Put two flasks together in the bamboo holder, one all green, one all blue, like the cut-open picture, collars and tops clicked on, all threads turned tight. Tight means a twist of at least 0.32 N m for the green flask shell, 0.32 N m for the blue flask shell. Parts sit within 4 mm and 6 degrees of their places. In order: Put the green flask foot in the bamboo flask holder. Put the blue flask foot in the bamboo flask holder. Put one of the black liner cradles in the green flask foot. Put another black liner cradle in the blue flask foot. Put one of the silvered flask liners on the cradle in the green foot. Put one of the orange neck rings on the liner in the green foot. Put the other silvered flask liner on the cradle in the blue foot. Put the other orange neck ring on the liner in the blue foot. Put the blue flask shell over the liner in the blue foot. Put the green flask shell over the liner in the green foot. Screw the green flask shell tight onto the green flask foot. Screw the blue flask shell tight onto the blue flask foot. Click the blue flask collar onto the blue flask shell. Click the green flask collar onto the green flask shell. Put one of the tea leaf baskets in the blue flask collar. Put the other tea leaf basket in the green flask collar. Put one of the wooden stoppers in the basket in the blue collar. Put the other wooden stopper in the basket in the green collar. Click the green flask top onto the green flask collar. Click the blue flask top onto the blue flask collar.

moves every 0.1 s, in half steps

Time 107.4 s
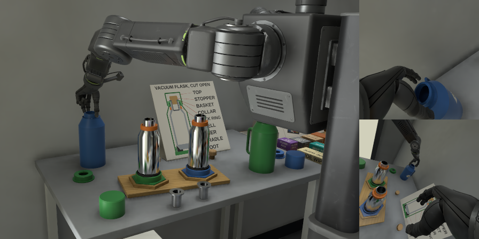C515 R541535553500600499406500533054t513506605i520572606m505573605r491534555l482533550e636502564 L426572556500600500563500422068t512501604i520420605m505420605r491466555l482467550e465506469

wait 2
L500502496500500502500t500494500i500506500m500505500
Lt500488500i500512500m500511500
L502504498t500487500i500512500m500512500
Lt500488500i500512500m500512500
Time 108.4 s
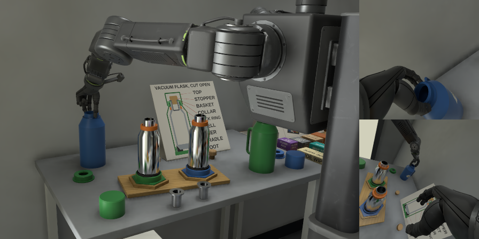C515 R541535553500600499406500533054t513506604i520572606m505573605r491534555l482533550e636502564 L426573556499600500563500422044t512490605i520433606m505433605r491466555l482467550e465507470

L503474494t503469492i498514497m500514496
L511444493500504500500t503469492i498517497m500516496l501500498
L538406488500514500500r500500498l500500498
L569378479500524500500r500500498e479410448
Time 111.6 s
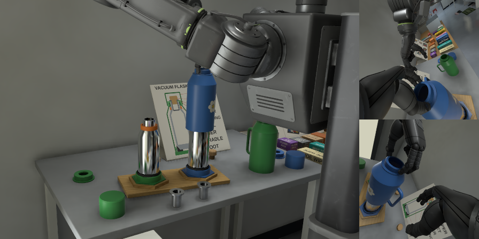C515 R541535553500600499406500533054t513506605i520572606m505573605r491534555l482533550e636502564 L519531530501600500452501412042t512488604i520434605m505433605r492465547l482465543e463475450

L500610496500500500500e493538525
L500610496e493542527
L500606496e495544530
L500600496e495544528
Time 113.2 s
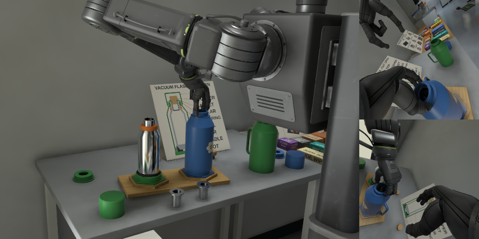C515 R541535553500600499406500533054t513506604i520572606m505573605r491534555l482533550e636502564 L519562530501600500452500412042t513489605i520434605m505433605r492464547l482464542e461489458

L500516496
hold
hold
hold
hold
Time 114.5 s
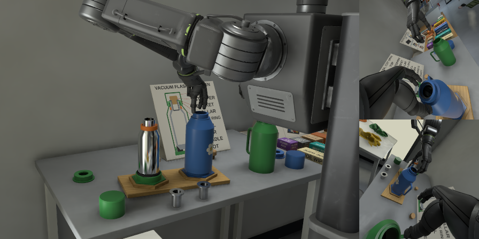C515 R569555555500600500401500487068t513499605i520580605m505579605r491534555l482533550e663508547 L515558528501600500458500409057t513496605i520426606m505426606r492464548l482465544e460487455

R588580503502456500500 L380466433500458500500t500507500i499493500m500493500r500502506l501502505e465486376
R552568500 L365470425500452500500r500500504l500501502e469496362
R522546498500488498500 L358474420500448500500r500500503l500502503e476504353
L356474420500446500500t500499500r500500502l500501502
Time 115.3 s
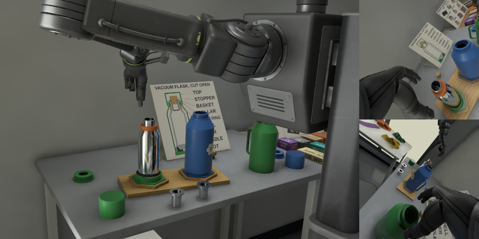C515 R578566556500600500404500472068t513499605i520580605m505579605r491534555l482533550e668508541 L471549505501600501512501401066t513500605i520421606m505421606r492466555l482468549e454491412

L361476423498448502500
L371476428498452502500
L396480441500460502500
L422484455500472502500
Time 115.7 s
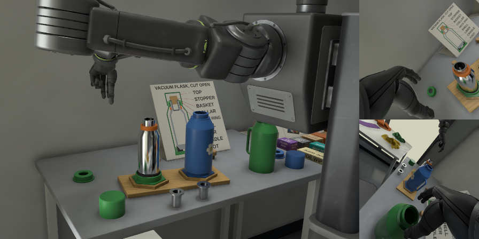C515 R578566556500600500404500472068t513499605i520580605m505579605r491534555l482533550e668508541 L453546495501600500535500406066t513500605i520421606m505421606r492466555l482468549e457497398

L455490473500482502500
L477496486
hold
hold
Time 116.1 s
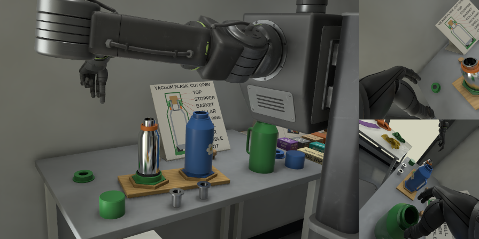C515 R578566556500600500404500472068t513499605i520580605m505579605r491534555l482533550e668508542 L447545492500600500542500409066t513500605i520421606m505421606r492466555l482468549e458499395

hold
hold
R502510498
R502522498
R502534500
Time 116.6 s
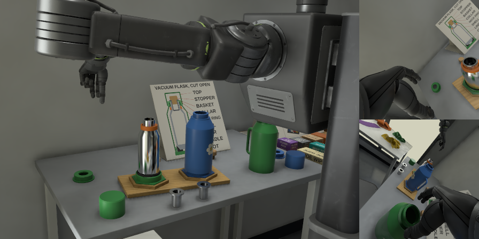C515 R578568556500600500404500472068t513499605i520580605m505579605r491534555l482533550e668508542 L447545492500600500542500409066t513500605i520421606m505421606r492466555l482468549e458499395

R500536500
R500528500
hold
hold
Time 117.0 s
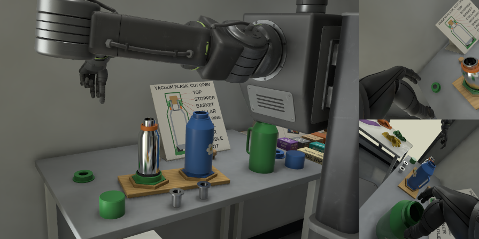C515 R578572556500600500404500472068t513499605i520580605m505579605r491534555l482533550e667509543 L447545492500600500542500409066t513500605i520421606m505421606r492466555l482468549e458499395

hold
hold
R502500498t500506500i500493500m500495500
R502502498t500511500i500487500m500489500
R502504498t500512500i500487500m500488500
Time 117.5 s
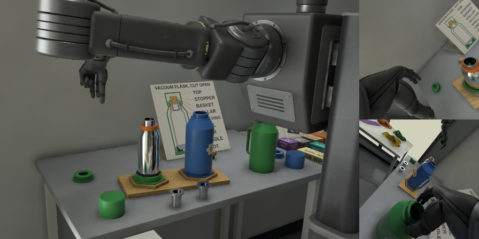C515 R578573556500600500404500472052t513507605i520570605m505572605r491534555l482533550e667509543 L447545492500600500542500409066t513500605i520421606m505421606r492466555l482468549e458499395

Rt500511500i500487500m500488500
Rt500510500i500501500m500488500
Rt500505500i500498500m500498499
Rt501517498i499493499m500494498r500500498l501501498
R502498498t502527494i499485498m500488496
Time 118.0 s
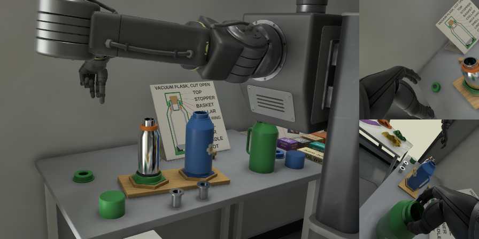C515 R578573556500600500404500472044t513511605i520567605m505568605r491534554l482533549e667509543 L447545492500600500542500409066t513500605i520421606m505421606r492466555l482468549e458499395

R500476498t502530493i499484498m500486496r500500497
R494450495t503530492i499482497m500483495l500500498
R473416485t503530492r500500498
R448390474r500500498l500500498
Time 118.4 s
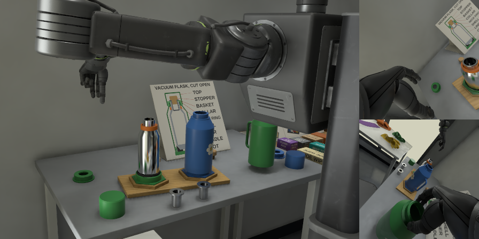C515 R576565555500600500404500472043t513511605i521566605m506567605r492534552l482533547e667508542 L447545492500600500542500409066t513500605i520421606m505421606r492466555l482468549e458499395

R425376464r500500498l500500498
R412370460
R406368456t503531491r500500498l500501498e418484572 Le500502502
R404368456e404474574
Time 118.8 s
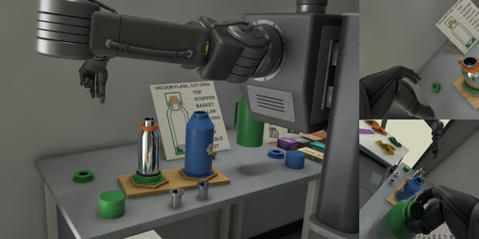C515 R562544549501600500404500472043t513511605i521566605m506567605r492534549l482534545e659507551 L447545492500600500542500409066t513500605i520421606m505421606r492466555l482468549e458499395

R404366454e392458571
R404368454r500501499l500501499
R403366451
R400368453
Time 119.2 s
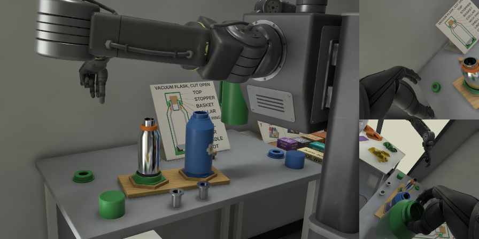C515 R548526543501600500404501472043t513511605i521566605m506567605r492534548l481535544e641500562 L447545492500600500542500409066t513500605i520421606m505421606r492466555l482468549e458499395

R397374451
R389386446t504531492r500501499l500500499e359422517
R378412441e355426505
R364440435e348436494 Le500492502
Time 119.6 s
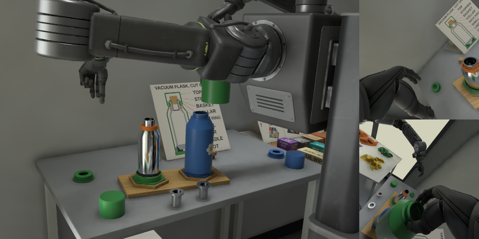C515 R530507535501600500404501472043t514511605i521566605m506566605r492535547l481535543e618488566 L447545492500600500542500409066t513500605i520421606m505421606r492466555l482468549e458499395

R356476432e347452484
R350504432
R350522432
R350530432502500504500
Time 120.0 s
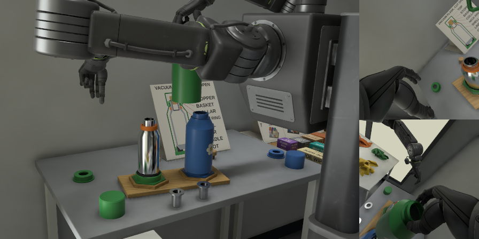C515 R503506523502600500404502472043t514511605i521566605m506566605r492535547l481535543e593482563 L447545492500600500542500409066t513500605i520421606m505421606r492466555l482468549e458498395

R356534434
R366534439e373504442
R398538453e406508454
R433538471
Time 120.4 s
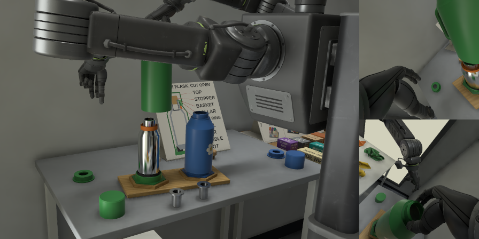C515 R483511514501600500404501471043t514511605i521566605m506566605r492535547l481535543e572482554 L447545491500600500542500409066t513500605i520421606m505421606r492466555l482468549e458498395

R467532486
R488522497
hold
hold
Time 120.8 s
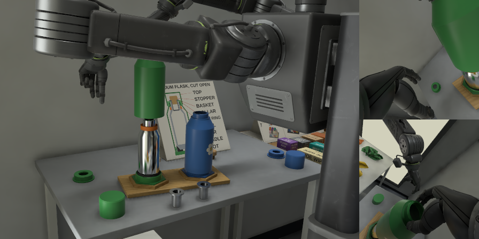C515 R480515513500600500404500472043t514511605i521566605m506566605r492535547l481535543e568483553 L447545492500600500542500409066t513500605i520421606m505421606r492466555l482468549e458498395

L502498498
Rt502531492m499485496r500501500
hold
hold
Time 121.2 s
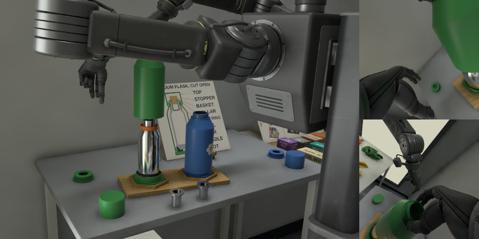C515 R479515513500600500404500472043t514511605i521566605m505566605r492536547l481535543e568483553 L447545491500600500542500409066t513500605i520421606m505421606r492466555l482468549e458498394

hold
hold
R506498501
R508498501
hold
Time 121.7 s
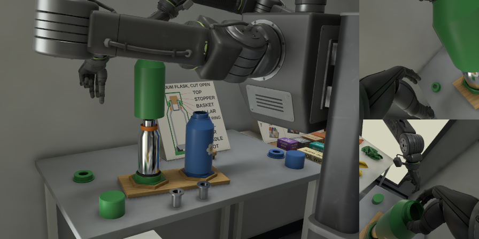C515 R480515513500600500404500472043t514511605i521566605m505566605r492536547l481535543e568483553 L447545491500600500542500409066t513500605i520421606m505421606r492466555l482468549e458498395

R506498501
hold
hold
R500516502
R498538504498500500500
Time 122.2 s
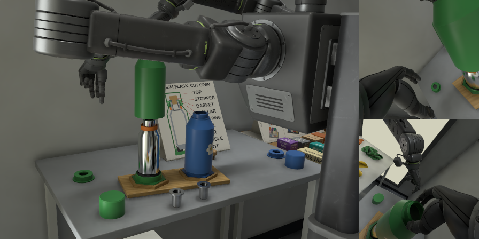C515 R480516513500600500404500472043t514511605i521566605m505566605r492536547l481535543e569484553 L447545491500600500542500409066t513500605i520421606m505421606r492466555l482468549e458498395

R500568504
R502588502
R504602500500500500500t501531491i497482496e499546512
R504608500e497546510
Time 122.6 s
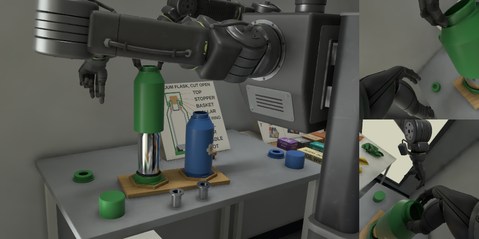C515 R479526514500600499404500472043t514511605i521566605m505566605r492536547l481535543e568490555 L447545491500600500542500409066t513500605i520421606m505421606r492466555l482468549e458498395

R504610498
R504610498
R504608498
R504602500
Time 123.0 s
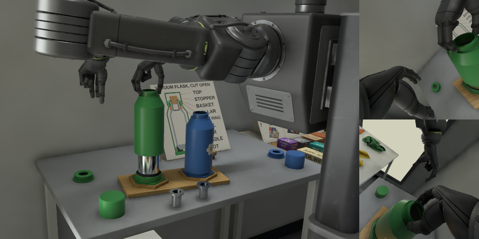C515 R479546514500600500404500472043t513511604i519566605m505566605r492536547l481535543e568498556 L447545491500600500542500409066t513500605i520421606m505421606r492466555l482468549e458498394

R504584500
R504564498e496530500
R502540498
R502522498
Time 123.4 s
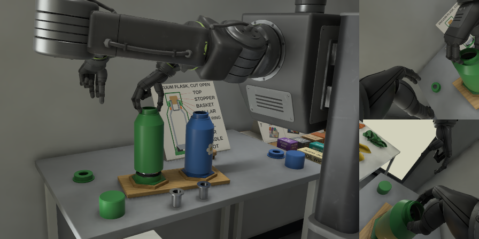C515 R479558514500600500404500472043t513511604i519566605m505566605r492536547l481535543e567504557 L447545492500600500542500409066t513500605i520421606m505421606r492466555l482468549e458498394

hold
R504502500
hold
hold
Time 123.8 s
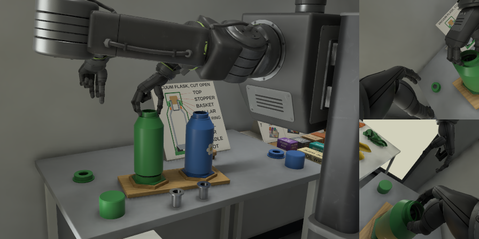C515 R479560514500600500404500472043t513511604i519566605m505566605r492536547l481535543e567505557 L447545491500600500542500409066t513500605i520421606m505421606r492466555l482468549e458498394

hold
hold
R502506498502500500500
R504514496
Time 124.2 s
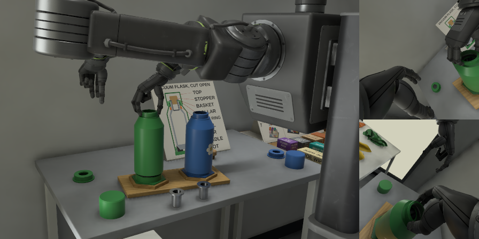C515 R479560514500600500404500472043t513511604i519566605m505566605r492536547l481535543e567505557 L447545491500600500542500409066t513500605i520421606m505421606r492466555l482468549e458498394

R504520496
R504522496
Rt501531492i499483497
hold
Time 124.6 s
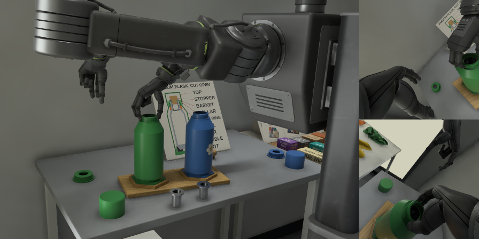C515 R479564514501600500404501472043t513511604i520566605m505566605r492536547l481535543e566507556 L447545491500600500542500409066t513500605i520421606m505421606r492466555l482468549e458498394

hold
hold
R502500500500498500500t500516498i499491499m500493499 Lt500507500i500494500m500493500
R502498500500496500500t501500500i500499500m500499500 Lt500509499i500492499m500491499
Rt500499500i500501500m500501500 Li500493499m500493500
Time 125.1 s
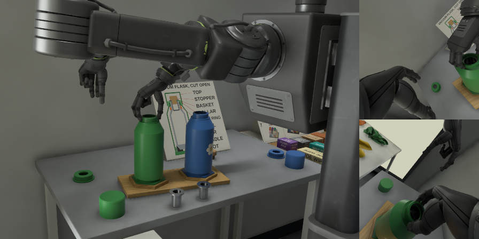C515 R479564514500600500404500471044t513510605i520567605m505567606r492536547l481535543e566507556 L447545491500600500542500409077t513506605i520416605m505416605r492466555l482468549e458498395

R504494500t500499500i500502500m500502500 L506498503500496500500
R510476501500496500500t499499500i500502500m500502500 L523504513498478500500m500499500
R519456506500488500500t499498500i500503500m500503500 L544508525498456500500
R548450517500466500500t500493500i500508500m500508500r500498502l500499503 L562514539500434500500
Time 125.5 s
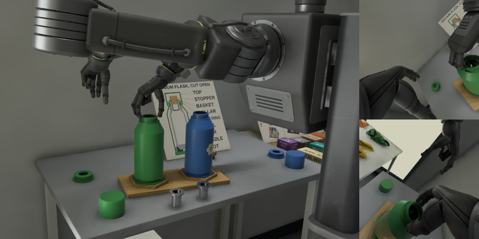C515 R480561514500600501405501468049t513508605i520570605m505569606r492536547l481535543e567506557 L449546493500600499550499414081t513509604i520412605m505413605r492466555l482468549e457497397

R579456531500442500500t500489500i500512500m500512500r500498503 L575516550502420502500e475448616
R604466541500424500500t500486499i500516499m500516499r500498506l501498505 L581516555502412502500e482440651
R616474545498416500500t500489499m500512499l501500503 L584518557502410502500e499424679
R618480545498412500500i500505499 L585518555502408502500e527402696
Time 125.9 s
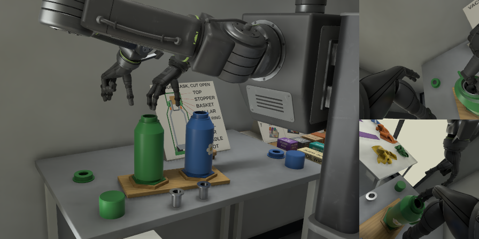C515 R494555519500600501422501438080t513493604i520586605m505585605r492534553l482533547e579507563 L461549501501600499583499444081t513509604i520412605m505412605r492466555l482468549e454488418

R618486543498412500500i500501500m500502500r500500502l500500501 L583518553502408502500e562386708
R620492543498410500500r500500502l500500501 L581518553502406502500e592390707
R614500542498414500500l500500501e557514514 L579518551500410502500e608412691
R591514534498432498500l500500501e539502510 L566528541500428502500e600446654
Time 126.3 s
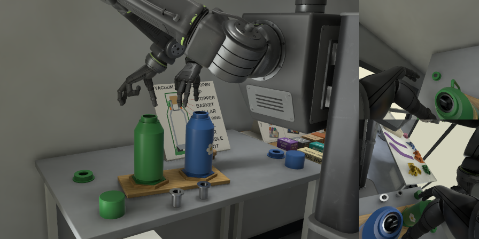C515 R512553527499600501459500409081t513491604i520587605m505588605r492534555l482534548e591511567 L474553510500600500600500492081t513509604i520412605m505412605r492466555l482468550e465471450

R560526523498454498500l500499502e522492504 L547534529500448502500e579474611
R531524509e508492503 L525530513e547492565
L510518503
R504506496500496498500
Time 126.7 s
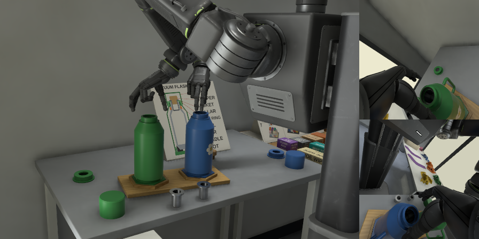C515 R520557530499600500478500402081t513491604i520587605m505588605r492534555l482533550e594510568 L480557514500600500599501514081t513509604i520412605m505412605r492466555l482468550e476467464

hold
hold
hold
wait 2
R498500496
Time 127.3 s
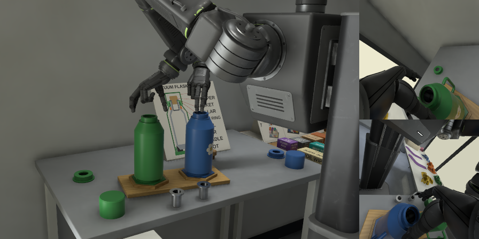C515 R520557530500600500479500402081t513491604i520587605m505588605r492534555l482533550e594510568 L480558514500600500599500515081t513509604i520412605m505412605r492466555l482468550e476467465

hold
hold
hold
hold
R500508498 L502508498e503502506
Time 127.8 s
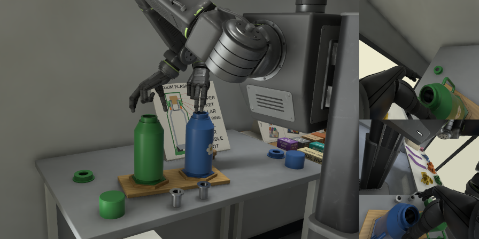C515 R519557529500600500479500402081t513491604i520587605m505588605r492534555l482533550e594510568 L480558514500600500599500515081t513509604i520412605m505412605r492466555l482468549e476467465

R500520498 L500520498e509504513
R500534498 L500534498e508512521
R500542498 L500542498
R500544498 L502544498
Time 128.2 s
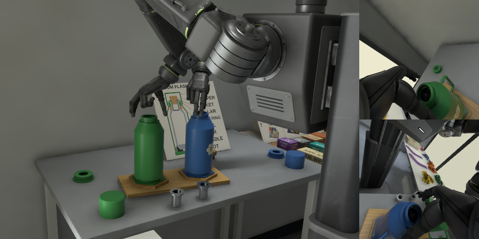C515 R519561529500600500479500402081t513491604i520587605m505588605r492534555l482533550e593512567 L480561514500600500599500514081t513509604i520412605m505412605r492466555l482468549e477468467

R500540498 L502540498
R502528498 L502528498
R502514498
hold
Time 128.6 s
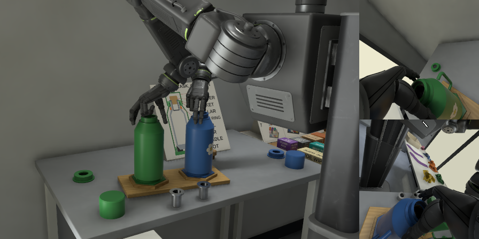C515 R519567529500600500479500402081t513491604i520587605m505588605r492534555l482533550e593515567 L480567514500600499599500515081t513509604i520412605m505412605r492466555l482468549e477472470

hold
hold
R500500498500502500500t500508501i500493501m500494500 L500498498t500492501i500508501m500506500
R500500498500504500500t500513501i500487501m500488500 L500498498502504500500t500487501i500513501m500511500
R500500498500506500500t500509501i500492501m500497501 L500500498502506500500t500494500m500512500
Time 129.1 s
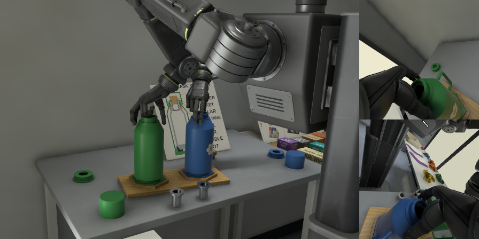C515 R519567529500600500478500402076t513495605i520583606m505584605r492534555l482533550e593515567 L480567514500600500599500514075t513504605i520417606m505416605r492466555l482468550e476472470

R502502498500510500500t500511501i499496500m500495500r500500499l501500499 L500502498500510500500t500497500i500503500m500505500
R502502498500522500500t500510501i499498500r500500498l501500498 L502504496500520500500t500494500i500502500m500502500
R502504498500538500500t500506500i500498500m500497499 L502504498500538500500t500491501r500500499
R500506498502570500500t501505500i500497500e547484509 L502504498500570500500i500504500m500503500l501499499
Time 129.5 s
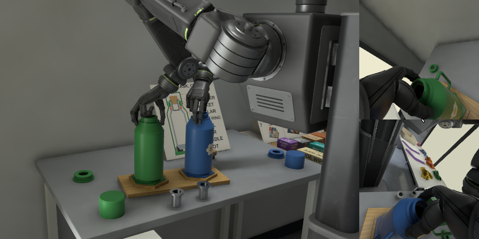C515 R519568529500600500468500405064t511502605i520578606m505579605r492534554l482533549e596515568 L480568514499600500600501504064t514499605i519422605m505423605r492466555l482468549e476471468

R500508498502602500500t503505500m500498500 L500506498500602498500t498492500i500505500m500504500e443516432
R500506498500624500500t503506500i499496500 L500506496498624498500r500500499e407550391
R500506498500632502500m500497501 L502506496500632498500l500500499e390582361
R500506496498634502500 L500506498500636500500e396604344
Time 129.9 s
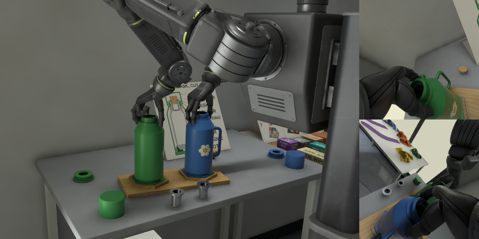C515 R519568530501600502420502440065t513502605i521579605m505580605r492534553l482533548e604509569 L480568513500600499585499447063t513498604i519422605m505422605r492466554l483467548e464476455

R500506496498636502500 L500506498502638500500e416610342
R500504498498638504500 L498506496502640500500t499494501i500506501m501506500e440602351
R500504500500640504500 L498506496502638500500e463584379
R500502500501632506500e431526491 L498506496502630498500t500493501r500500499e482550420
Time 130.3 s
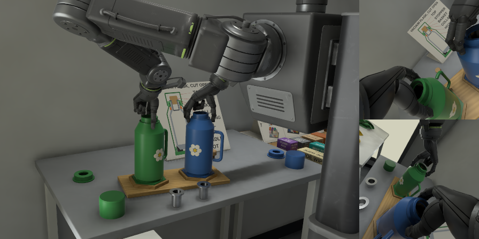C515 R519568529502600500401502510065t512502604i521579605m505580605r492534553l482533548e604510569 L480568513500600498525498403064t512498605i519422605m505422605r492466553l482467548e453491432

R500502500502620504500t503505501i498494501m500495500e407492486 L498506496502618498500e494520461
R498504498502610502500e382426475 L498506500502608498500t501494500e494526481
R500504498502608500500e356360450 L498506500502606498500i500507501e492552497
R502504500502612498500e344330419 L500506500502610498500
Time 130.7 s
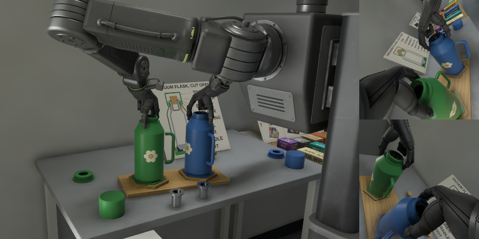C515 R519568529500600498426501567065t513501605i520579605m505579605r492534553l482533548e587503566 L480568514498600499464498407063t513498605i520422605m505422605r492466553l482467548e452496427

R502502504504622498500e345340391 L500506498500620496500
R504502504504632498500e362370379 L500506496500630496500
R504502504504638498500e380408379 L502506498500636496500
R504502502502640498500e403440389 L504506498500640496500e513530602
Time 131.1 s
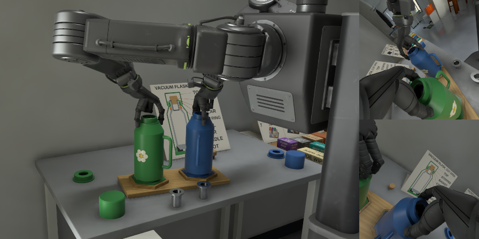C515 R519569529499600499485501599065t514501605i520578605m505579605r492534553l482533548e565480549 L479568513498600500413499450063t513498605i520421605m505422605r492466553l482467548e452505433

R502502500502622498500t500507500i499496500m500498500e429466414 L504506498498624498500
R502502498502598498500e450484438 L504506498498598498500e521498589
R502502498500564498500 L504504498498564500500
R504502498500536500500
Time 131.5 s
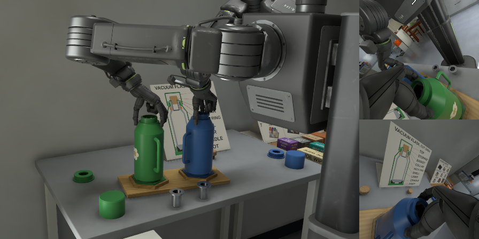C515 R519569529500600500542500591065t514500604i520578605m505579605r492534553l482533548e556476538 L480568513501600501400500506063t512499604i519423606m505423605r492466553l482467548e454505446

L502504498
Li500505500m501503500
hold
R502502498
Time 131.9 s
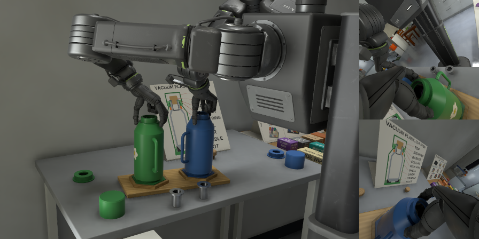C515 R519569529499600500548500588065t514501604i520578605m505579605r492534553l482533548e556476538 L480568513500600500401500512063t512499604i519423605m505423605r492466553l482467548e455505448

Rt500505501i500498501 Lt500495500i500503500m500502500
R504498498500498498500t500501500i500499500m500499500 L502500498500498500500t500499500i500501500m500501500
R504496498500492498500t500499500i500501500m500501500 L502498498500494500500t500501500i500499500m500499500
R504496498500482500500t500498500m500502500 L502496498500484500500t500501500i500499500m500499500
R504496498500462500500t500498500i500502500m500503500e515498514 L502496498500464500500t500502500i500498500m500498500e491490475
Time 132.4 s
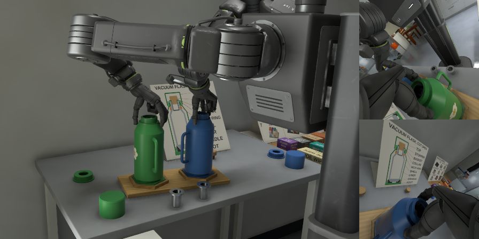C515 R519568529500600500542500591068t514499604i520579605m505580605r492534553l482533548e556475537 L480568513500600500400500507066t512500604i520421605m505421605r492466553l482467548e454505447

R504496498500428500500t500498500i500503500m500503500 L502496498500428502500t500503500i500497500m500497500
R504496498500396500500t499494500i500507500m500506500r500500501e536474522 L502496498500394502500t500506500i500493500m500493500r500500501l500500501
R504496498500372500500t499494500l500500501e551472532 L502498498500372500500t501506500m500493500r500500502
R504496496500366500500r500500502e570492558 L504496498502364498500i500496500
